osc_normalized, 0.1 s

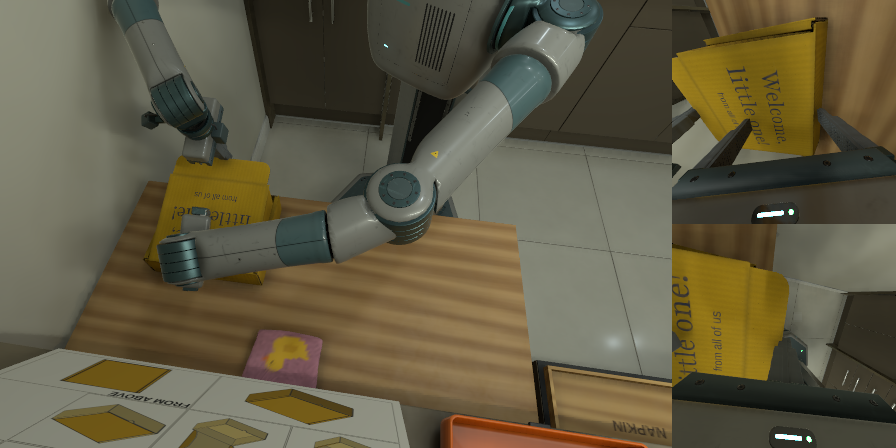R 498 -251 130, -29 -18 -94, -80 -49 34, 0. L 683 -141 89, -27 -53 -81, 72 45 -53, 123. Base. Camera 814 342 835, -41 -33 -85, -63 77 1

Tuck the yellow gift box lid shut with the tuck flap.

[0.007, 0.002, -0.003, 0.013, -0.024, -0.006, 1.00, 0.000, 0.000, 0.000, 0.000, 0.000, 0.000, -0.88, 0.000, 0.000, 0.000]
